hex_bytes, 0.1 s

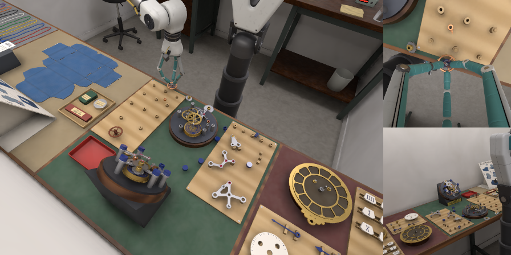R -38 631 746, 0 100 0, -73 0 69, 16, tips 0 -14 199, 12 7 200, -13 7 200. Camera 1547, 6 79 61, 100 -8 0

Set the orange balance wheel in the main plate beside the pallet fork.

7F57F9827800800800E8C800800800800800800800800800
